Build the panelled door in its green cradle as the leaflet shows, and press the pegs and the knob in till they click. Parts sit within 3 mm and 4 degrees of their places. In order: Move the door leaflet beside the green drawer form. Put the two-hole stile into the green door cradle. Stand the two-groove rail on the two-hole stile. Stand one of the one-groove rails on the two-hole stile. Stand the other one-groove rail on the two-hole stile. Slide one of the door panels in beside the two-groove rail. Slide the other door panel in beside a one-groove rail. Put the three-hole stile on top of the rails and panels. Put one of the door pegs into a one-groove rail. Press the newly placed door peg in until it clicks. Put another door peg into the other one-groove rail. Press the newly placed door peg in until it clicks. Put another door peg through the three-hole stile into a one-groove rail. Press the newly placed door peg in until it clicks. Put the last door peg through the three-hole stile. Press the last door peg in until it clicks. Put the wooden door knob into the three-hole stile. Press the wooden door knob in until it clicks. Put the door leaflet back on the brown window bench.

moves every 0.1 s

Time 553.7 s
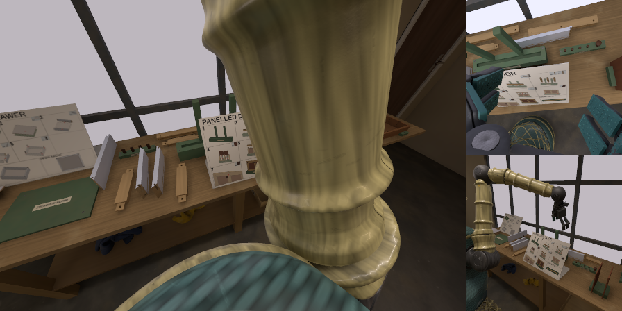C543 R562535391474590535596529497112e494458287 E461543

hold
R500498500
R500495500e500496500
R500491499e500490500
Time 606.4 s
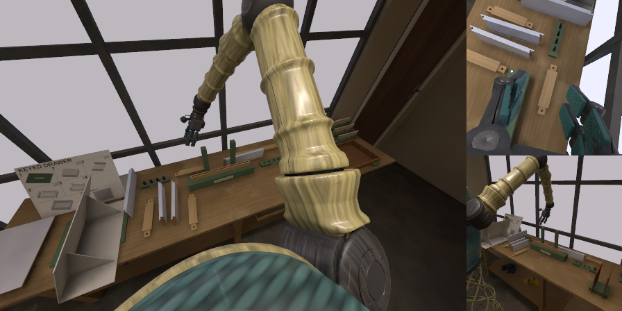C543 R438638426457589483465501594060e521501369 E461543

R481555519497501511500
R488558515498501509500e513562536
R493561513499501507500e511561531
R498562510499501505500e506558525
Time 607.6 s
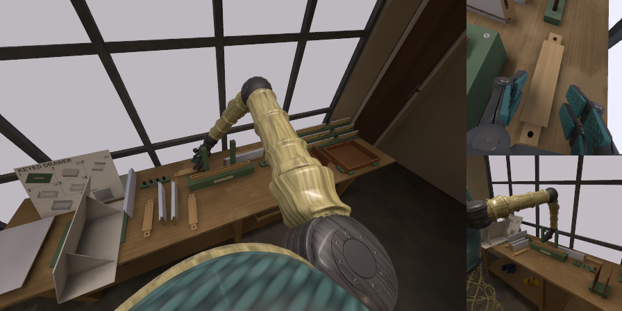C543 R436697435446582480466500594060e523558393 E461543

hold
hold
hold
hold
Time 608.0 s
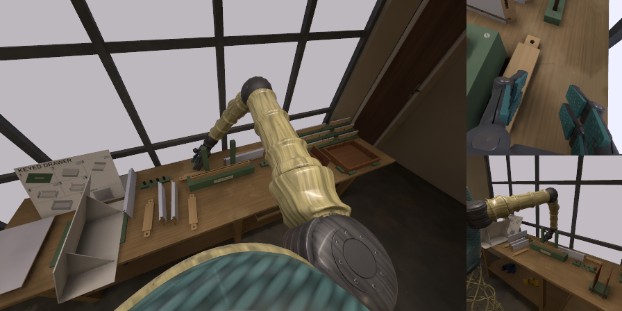C543 R436697435446582480466500594060e523558393 E461543

hold
hold
R488491494
R476481488500500500496
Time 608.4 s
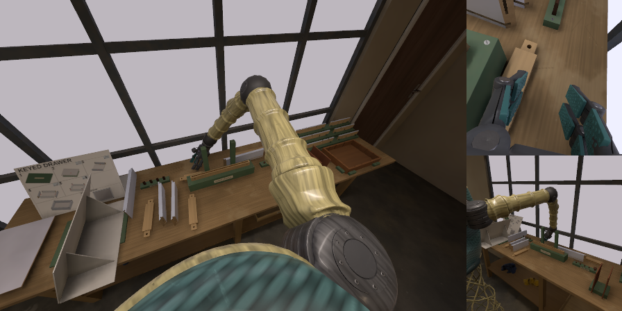C543 R433694433446582480466500594060e522557392 E461543

R464473480502501496500
R459473474503502492489
R460488466505502487500e441465475
R469509463506503483500e437479473
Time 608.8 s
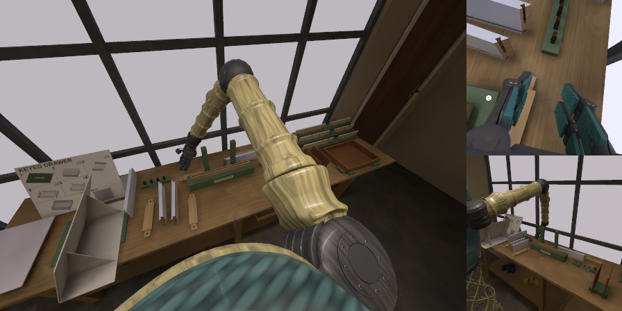C543 R417687422457589486468500595046e504543386 E461543

R480523470504503487500e447496479
R490528481503502493500e464508487
R497519491e483509495
R500507496500500499500e495504499
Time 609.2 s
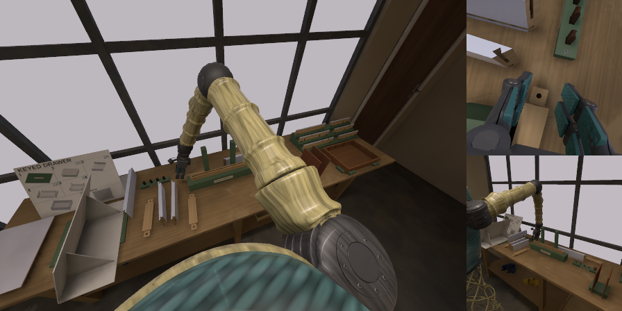C543 R413697414466594491471499596046e488544379 E461543

hold
hold
R497511497500500499497
R495522495
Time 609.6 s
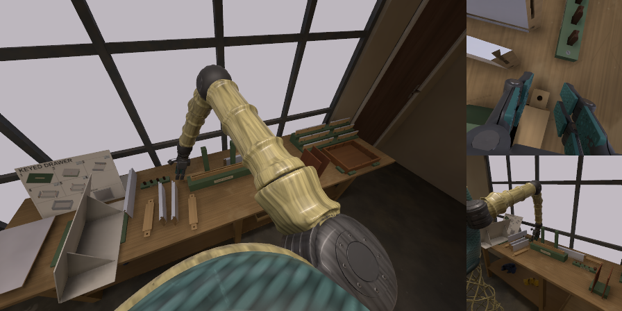C543 R412700414467594490471500596043e486546379 E461543

R495522496
R496513498
hold
R500500499
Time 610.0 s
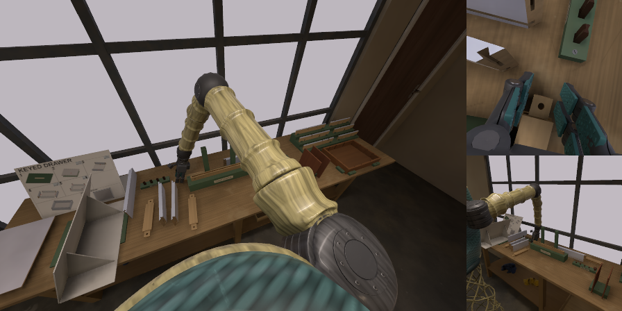C543 R411705413467594490471500596043e484551379 E461543

R500499500501499500460
R500500500500499500460
R500500500500500500460
hold
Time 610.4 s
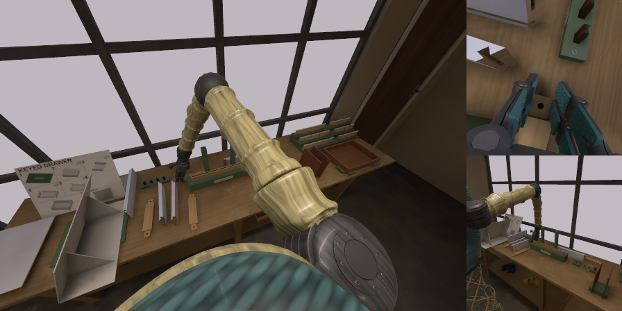C543 R411705413467594490470499596029e484551379 E461543

R499500500
R495500505500499500500
R490500510500497500500
R489500512500497500500
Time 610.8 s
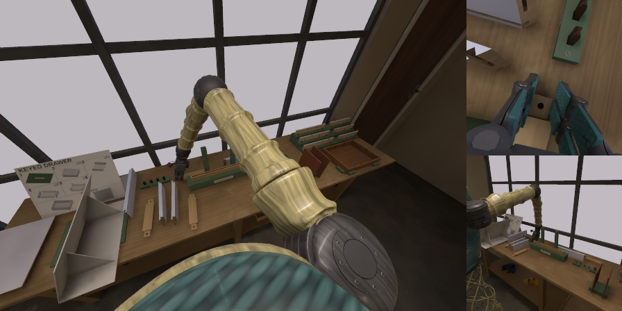C543 R408705416467594489468500595029e483553379 E461543

R489500512500497500500
R489500512500497500500
R489500512500497500500
R493500508
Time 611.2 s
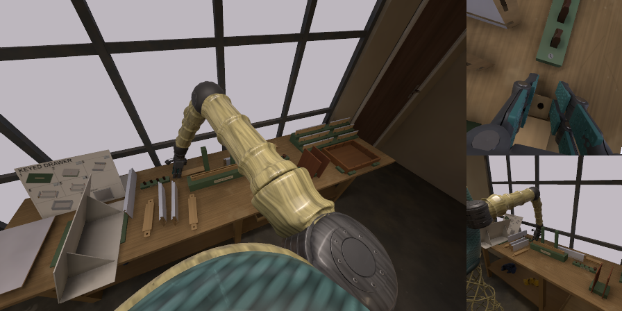C543 R404705421468594488464500593029e481558379 E461543

hold
hold
hold
R500500499500500500521
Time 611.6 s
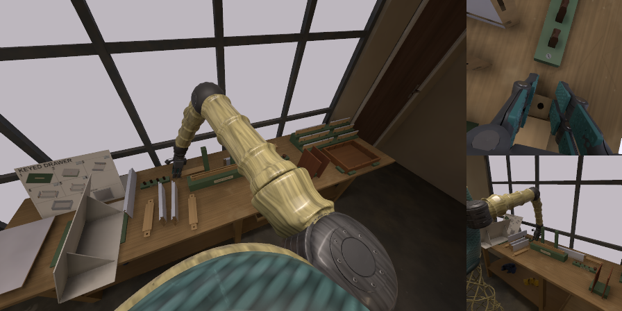C543 R404705421468594488464500593029e480558379 E461543

hold
hold
hold
R500497500
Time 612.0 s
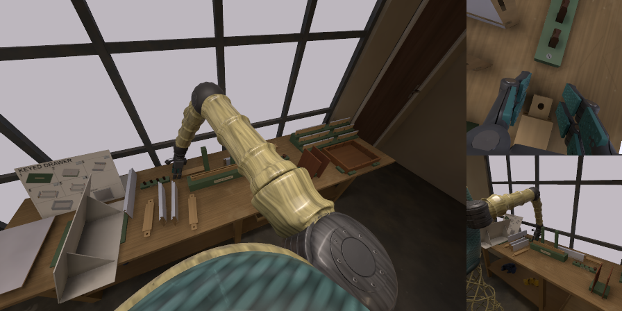C543 R404705421468594488464500593050e480558379 E461543

R500486500
R502474501
R517469508
R534473514500500500506
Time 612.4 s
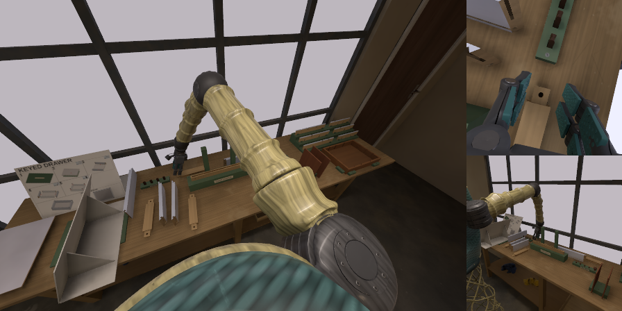C543 R409694424468594488464499593050e484550379 E461543

R545483519499500503500
R548493519497500506508
R550502518495500511500e570512527
R547506517494500516500e574521525
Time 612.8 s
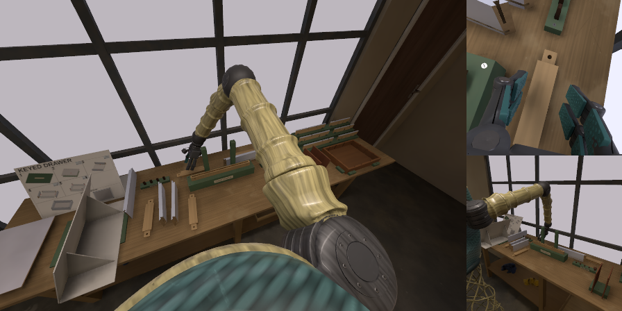C543 R430692431457589484464499593060e507547387 E461543

R539511513495500514500e559527519
R528514510496500509500
R513509504
R503503500
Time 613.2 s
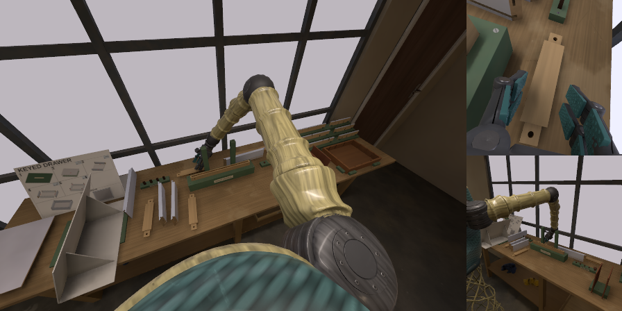C543 R440696435447582480464500593060e525556393 E461543

hold
R500499499
hold
hold
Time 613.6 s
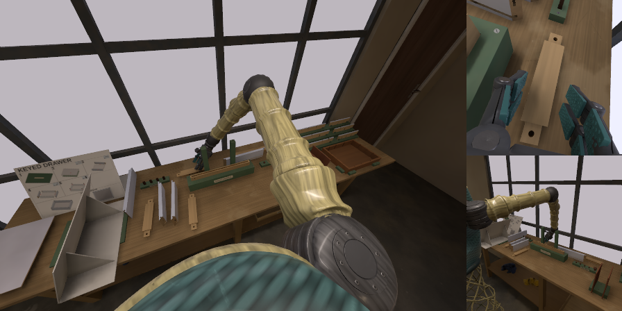C543 R440696435447582480464500593060e525556393 E461543

R499500500
R499500499
hold
hold
hold
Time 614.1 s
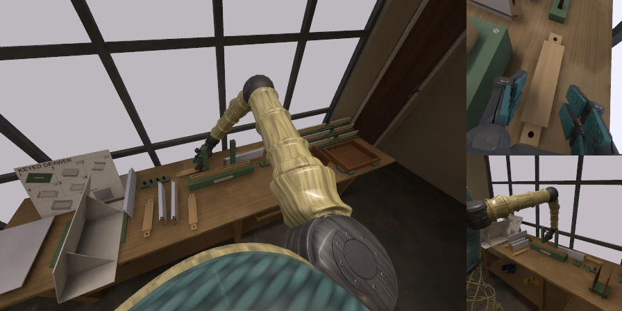C543 R440696435447582480464500593060e525557393 E461543

R493511497500500501500
R486522493
R487522493500500501500
R492512497
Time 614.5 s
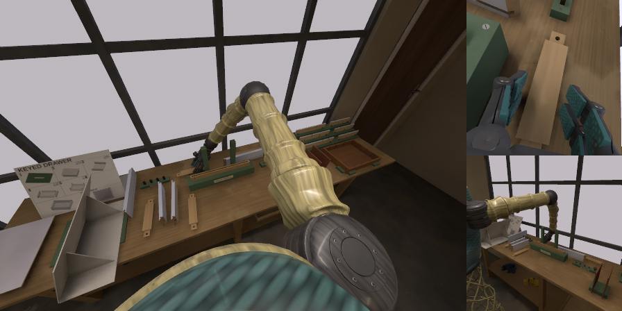C543 R435703433446582479464500593060e522563393 E461543

R498503499
hold
R500500499500500500460
R499501500500500500460
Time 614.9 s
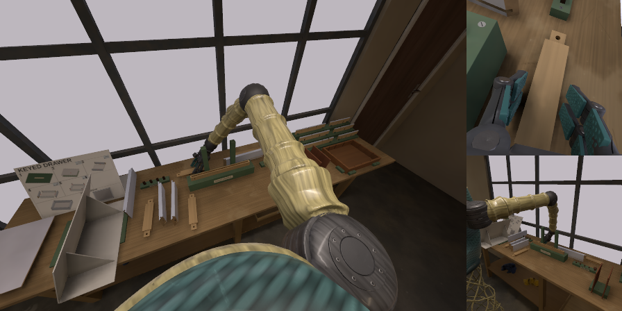C543 R435704433446581480464499593060e522564394 E461543

R499500500500500500460
R500499499500500500460
R500499499500500500490
R500499499500500500490
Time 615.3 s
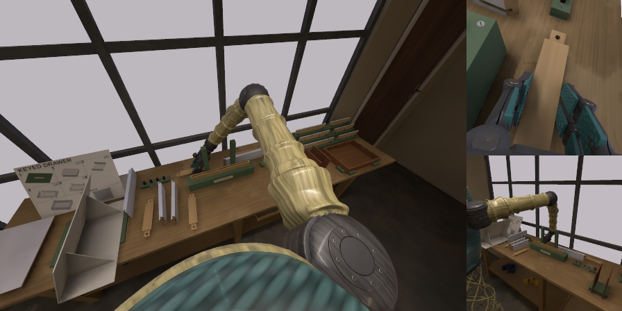C543 R435704433446581479464499593045e522564394 E461543

R500499499500500500490
hold
R500499500
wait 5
R500499499
hold
hold
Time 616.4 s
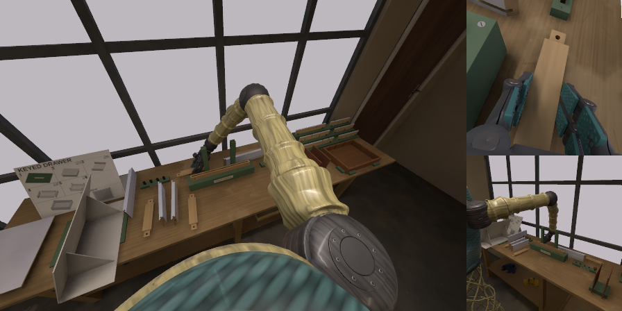C543 R435704433446581479464499593045e522564394 E461543

R500490499
R500480500501500500500
R498466502502499500500
R497455503503498500500
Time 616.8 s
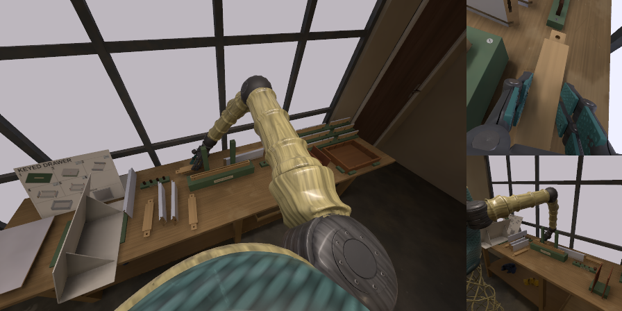C543 R434694433446582481463497593045e523557393 E461543

R496445506506496501500
R497441507509495501500
R499438505511494501500
R502437503512494501500
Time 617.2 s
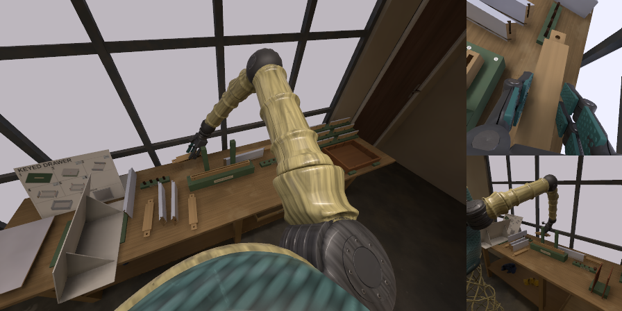C543 R434668436445583489457483589045e527537388 E461543

R507438500514492500500
R512439497515491500500e522448479
R516440494517491499500e526448476
R521442491519490498500e526447472
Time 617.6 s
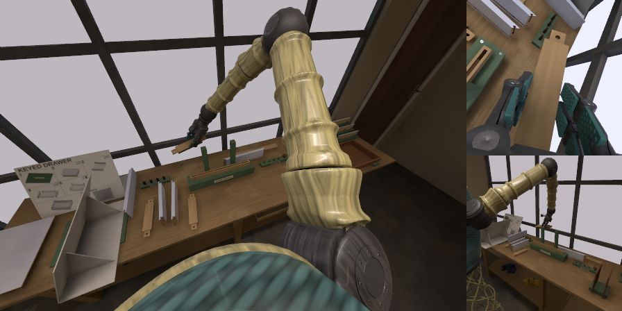C543 R440643434446584503446463576045e536514379 E461543

R526445487521489497500e526446466
R530449483522488497500e525448463
R534454481523487495500e523450459
R537460479523487493500
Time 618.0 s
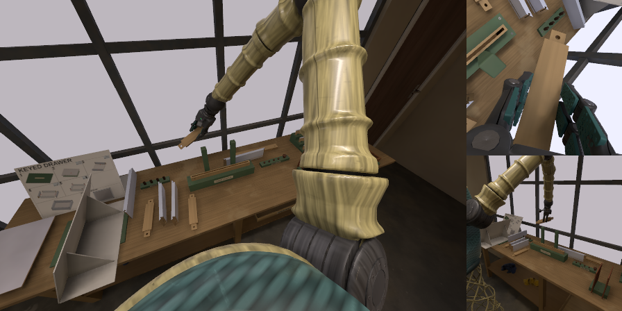C543 R454622427449583522432445549045e548492364 E461543

R538469478524487492500
R537475478524487491500
R537483478523488490500
R536491479523489488500
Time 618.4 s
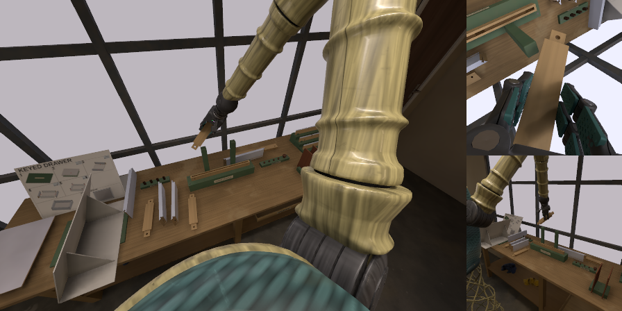C543 R470612418453578541419443515045e553475346 E461543

R534500480523489487500
R531508482522489486500
R528518484522490485500
R525528487521490484500
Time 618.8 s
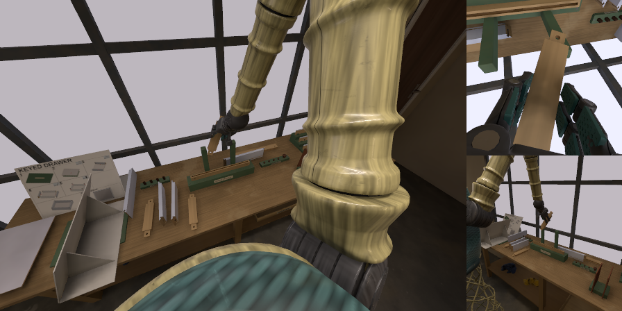C543 R484617411460570560409461484045e535467335 E461543

R517541492520491483500e423524518
R509552497519492483500e436542539
R502559504516494485500e459554554
R496560508513495488500e481560559
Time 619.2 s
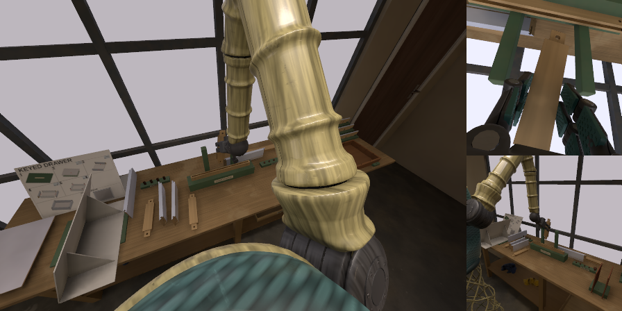C543 R487639411468561573406489467045e510482348 E461543

R494552509509497491500e481554547
R492539507506498494500e475543528
R493520503503499497500e481523512
Re492508503
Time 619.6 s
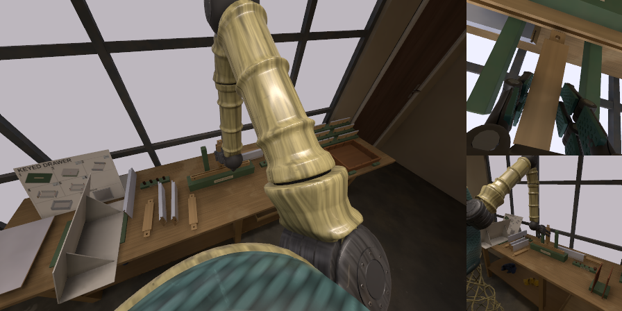C543 R484653413470557577407499464045e502500362 E461543

R500499498
R501500499500500500500
hold
R499502500
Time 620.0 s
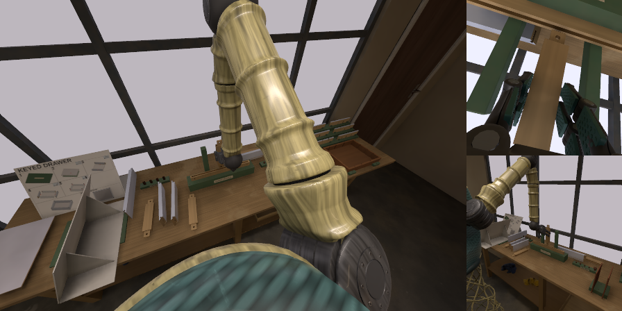C543 R484653413470557576407499464045e500500362 E461543

R500503499500500499500
R501506499
R501508500
R500510500
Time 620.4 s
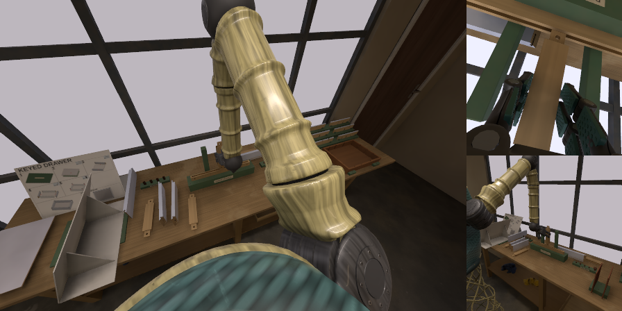C543 R484656413471558576407500464045e499502363 E461543

R499511499
R500512499
R500513500
R500512500
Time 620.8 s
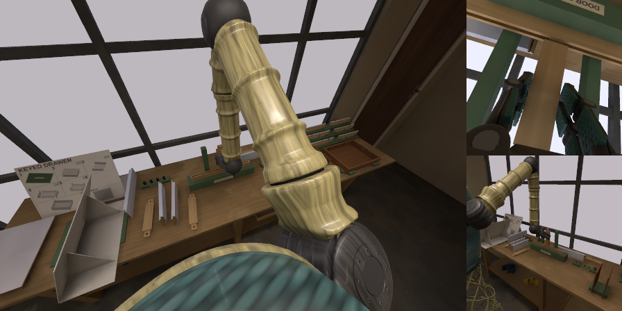C543 R484662413471558576407500464045e498508367 E461543

R500509500
R500504499
R500501498500500499500
R500500499
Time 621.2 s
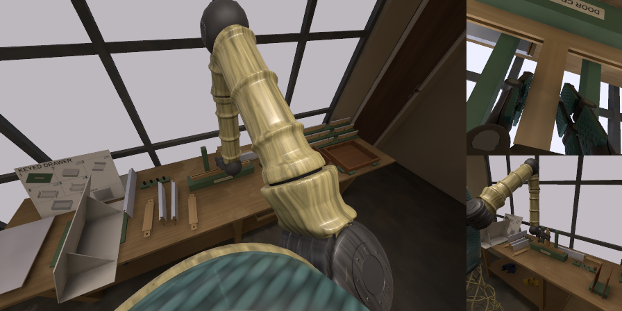C543 R484663413471557577407500464045e497510368 E461543

hold
R500500500500500500515
hold
hold
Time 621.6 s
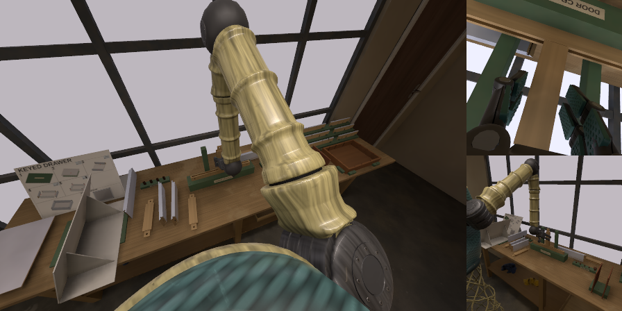C543 R484663413471557577407500464060e497511368 E461543

hold
R501498497
R505491488
R506485476
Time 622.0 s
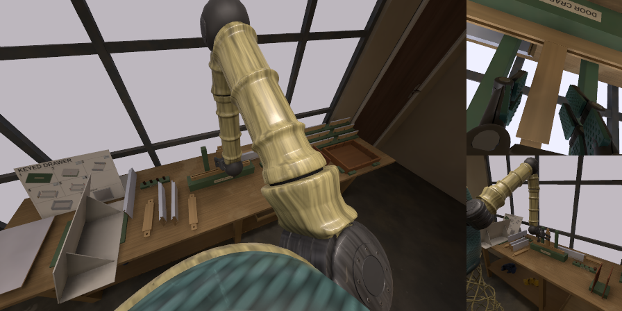C543 R486661410471558577407500464060e497509367 E461543

R493495465
R477511460
R465526462
R462533465499500500500
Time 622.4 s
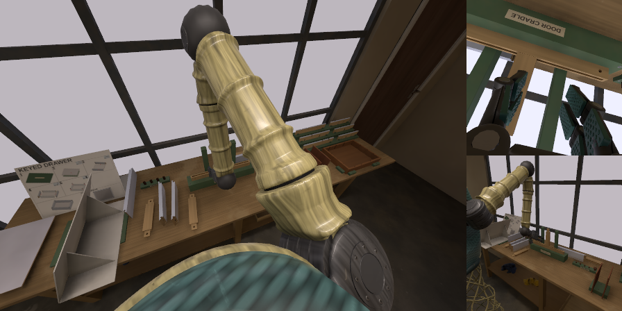C543 R476667394471558577407500465060e486513364 E461543

R462536466498501500500
R463535466497503499500
R462535466495504498500
R461535466493504498500
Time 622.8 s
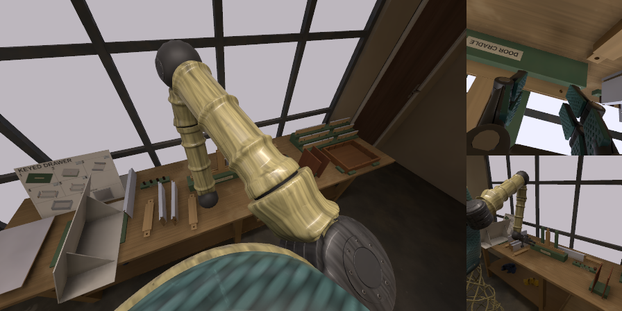C543 R459683379476562574405500469060e468528361 E461543

R462534466492504498500
R464533465492505498500
R469527469494504498500
R476519475496502499500
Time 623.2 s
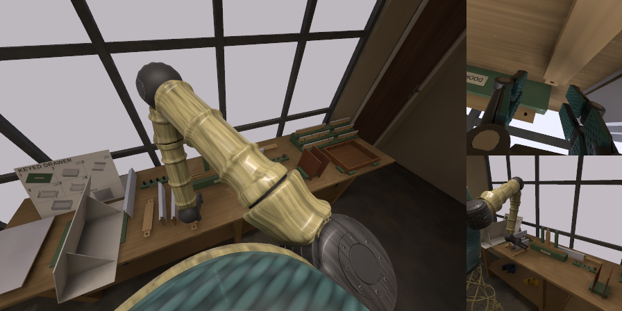C543 R444696365483570570403501475060e455538354 E461543

R487510486
hold
R501500500
hold
